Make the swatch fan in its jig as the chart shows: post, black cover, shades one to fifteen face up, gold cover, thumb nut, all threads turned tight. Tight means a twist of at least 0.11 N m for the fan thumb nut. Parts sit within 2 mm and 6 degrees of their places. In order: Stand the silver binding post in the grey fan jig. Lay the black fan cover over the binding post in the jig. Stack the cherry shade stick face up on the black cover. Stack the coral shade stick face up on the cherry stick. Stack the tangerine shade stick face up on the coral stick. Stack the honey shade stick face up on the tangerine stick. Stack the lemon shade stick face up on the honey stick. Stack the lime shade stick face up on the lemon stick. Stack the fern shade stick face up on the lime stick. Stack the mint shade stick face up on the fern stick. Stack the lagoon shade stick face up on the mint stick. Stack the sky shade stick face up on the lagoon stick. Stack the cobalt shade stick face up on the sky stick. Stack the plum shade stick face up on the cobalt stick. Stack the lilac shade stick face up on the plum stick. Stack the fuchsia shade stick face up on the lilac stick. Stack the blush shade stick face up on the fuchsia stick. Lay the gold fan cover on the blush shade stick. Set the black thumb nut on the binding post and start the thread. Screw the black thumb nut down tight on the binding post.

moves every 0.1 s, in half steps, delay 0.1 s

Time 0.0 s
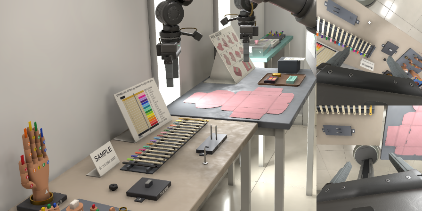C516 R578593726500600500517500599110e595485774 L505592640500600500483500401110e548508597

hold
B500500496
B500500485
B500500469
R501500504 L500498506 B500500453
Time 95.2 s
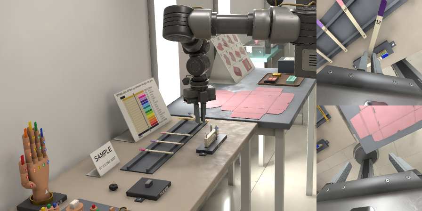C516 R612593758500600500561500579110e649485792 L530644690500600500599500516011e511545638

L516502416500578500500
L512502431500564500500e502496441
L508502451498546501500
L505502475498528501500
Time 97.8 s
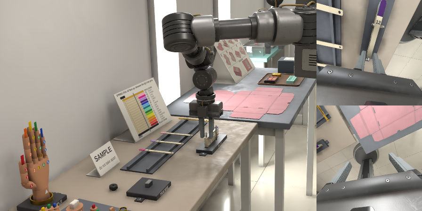C516 R612593758500600500561500579110e649485792 L533652672500600500591500459021e511550626

L500500500
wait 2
L500488500500494500500
L500476500500484500500
L500466500500466500500
L498466501500448500500
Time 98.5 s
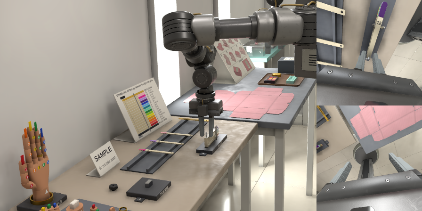C516 R612593758500600500561500579110e649485792 L533649672500600500594500466021e511548625

L483474505500440500500e502482493
L464488511500438500500e501486497
L449498518500432500500e500496500
L441504520500426500500e499500504
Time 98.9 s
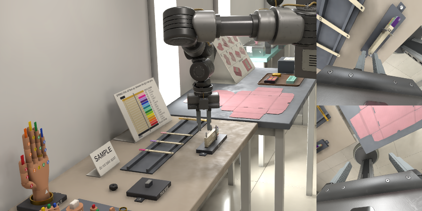C516 R613593758500600500561500579110e649485792 L529644674500600500600500507021e512545624

L439514521500422500500
L441522520500422500500
L449534518500422500500
L454542514500422500500
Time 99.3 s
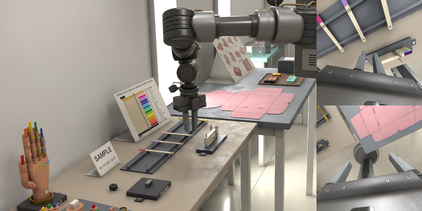C516 R612593758500600500561500579110e649484792 L517648678501600500582499558021e511549626

L462546512501426502500
L471544509501436502500
L483540505501458502500
L493530504500480500500
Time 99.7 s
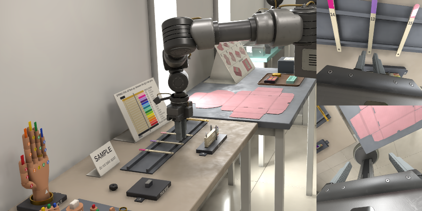C516 R612593758500600500561500579110e649484792 L510657680500600500545500589021e511556629

L501518502
L502506499
hold
hold
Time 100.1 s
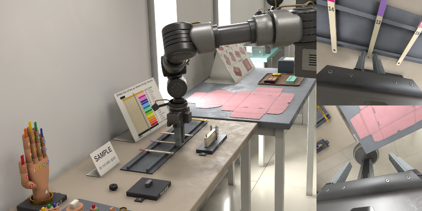C516 R612593758500600500561500579110e649484792 L509660680501600500541500591021e511557629

L500500500500500500479
hold
hold
hold
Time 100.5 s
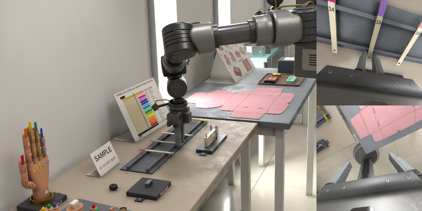C516 R612593758500600500561500579110e649484792 L509660680501600500541500591012e511558629

hold
hold
L500492500500504500500e499488503
L502478499500512500500
L508462498501530502500
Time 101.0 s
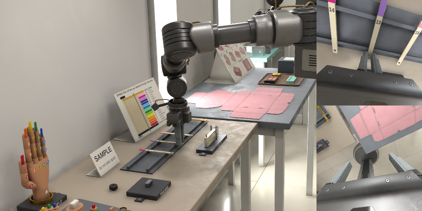C516 R612593758500600500561500579110e650485792 L509658680501600500544500590011e511556629

L519454494500556500500
L529454491500574500500
L534456489500580500500
L540462486500582500500
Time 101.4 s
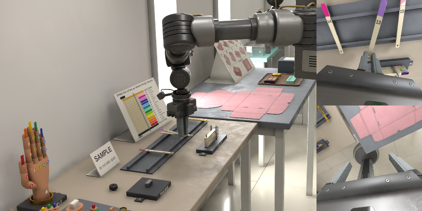C516 R612593758500600500561500579110e650485792 L514649679500600500579500561011e511549626

L545468484499582498500e502466493
L549476483499584498500e502472493
L552486484500584500500
L553496481500580500500
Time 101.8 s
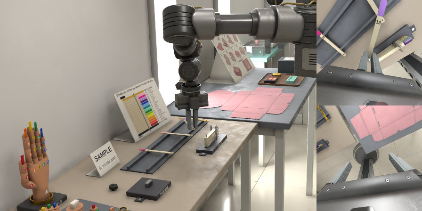C516 R613593758500600500561500579110e649485792 L524644675500600500600500507011e512544625

L552498484500576500500
L543500484500564500500
L530502489500546500500
L517504495499524498500
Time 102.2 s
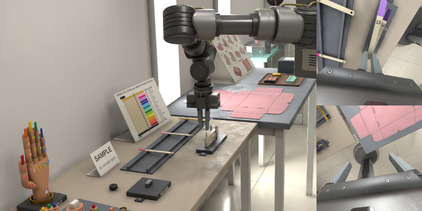C516 R612593758500600500561500579110e649485792 L533644672500600500593500463011e512544624

L508510498499510498500
L503510501
hold
hold
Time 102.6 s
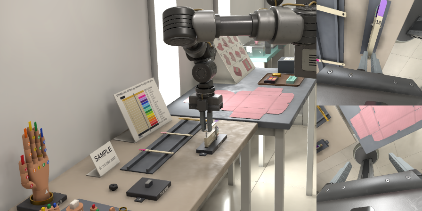C516 R612593758500600500561500579110e649485792 L534646672500600500591500459011e512546625

L500500500
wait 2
L500502500
L500504500
L500508500
L500510500
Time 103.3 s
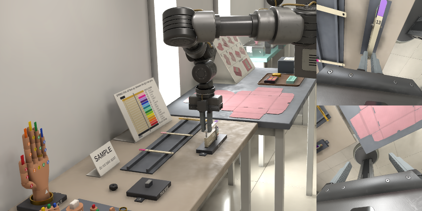C516 R612593758500600500561500579110e649485792 L533646672500600500591500459011e512546625

L502508499
hold
hold
L500500500
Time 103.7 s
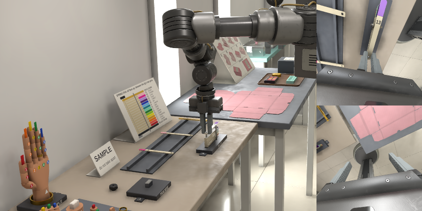C516 R612593758500600500561500579110e649485792 L534648672500600500591500459011e512547625

hold
L500504500
L500510500
L500514500
L500516500
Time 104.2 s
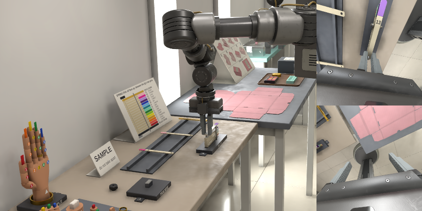C516 R612593758500600500561500579110e649485792 L534649672500600500591500459011e511548625

L500512500500498500510
Le500500506
hold
hold
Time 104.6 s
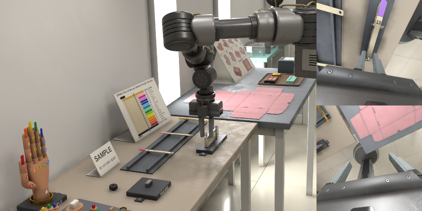C516 R612593758500600500561500579110e649485792 L533651672500600500591500460021e511549626

hold
hold
L499476498500494500500
L497456497500486500500
L481460493500470500500
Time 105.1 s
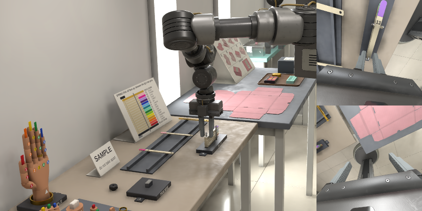C516 R612593758500600500561500579110e649485792 L533648672500600500593500462021e512546625

L462482487500452500500
L445494479500436500500
L435500474500428500500e507494462
L433504473500422500500e507498462
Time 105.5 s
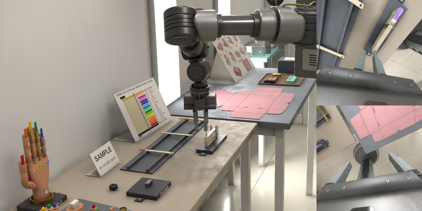C516 R613593758500600500561500579110e649485792 L525644669501600500600499497021e513544617

L433508475500422500500
L437516473498422501500
L438524475498424501500
L442532476499424503500
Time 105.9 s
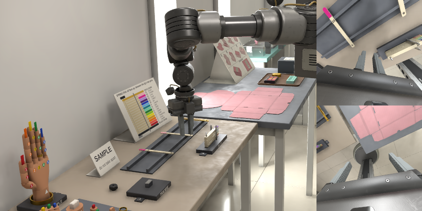C516 R613593758500600500561500579110e649484792 L512647664501600500587499549021e514547611

L445538477501424502500
L452542481501428502500
L462542487500438500500e497526505
L479538492500462500500e500518506
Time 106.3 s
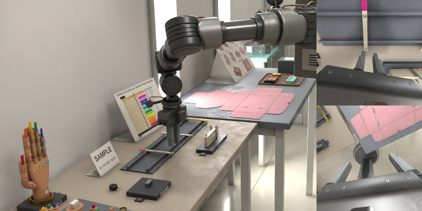C516 R612593758500600500561500579110e649485792 L501654660500600500551500586021e514553610

L491532497
L500518500
hold
L500500500
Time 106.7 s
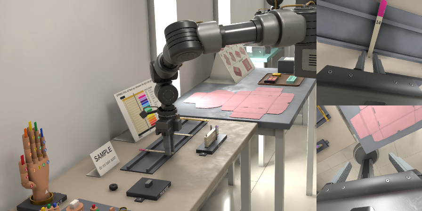C516 R612593758500600500561500579110e649485792 L500660659501600500542500591021e514555611

hold
hold
L500500500500500500479
hold
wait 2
